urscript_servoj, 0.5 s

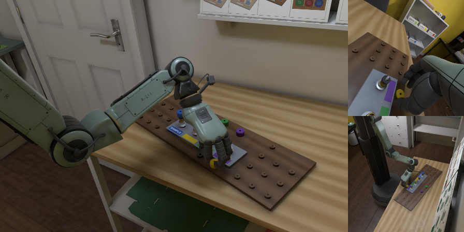R joints -1 16 88 -38 -106 88, 574 -113 857, 0 0 -100, -11 -99 0, 36, tips 20 29 149, 31 84 150, 8 84 149, -13 49 80. Torso joints 706. Base. Camera 142 -632 1473, 43 70 -57, 80 -58 -12
servoj([-0.0245, 0.2783, 1.5383, -0.6702, -1.8474, 1.5321])
rq_move(175)
set_thumb([0.020, 0.029, 0.149])
set_index([0.031, 0.084, 0.150])
set_middle([0.008, 0.084, 0.149])
set_ring([-0.013, 0.049, 0.080])
set_torso([0.706])
set_base([0.000, 0.000, 0.0000])

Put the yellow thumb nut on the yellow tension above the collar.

servoj([-0.0221, 0.2739, 1.5088, -0.6564, -1.8219, 1.5488])
rq_move(176)
set_thumb([0.019, 0.029, 0.149])
set_index([0.031, 0.083, 0.150])
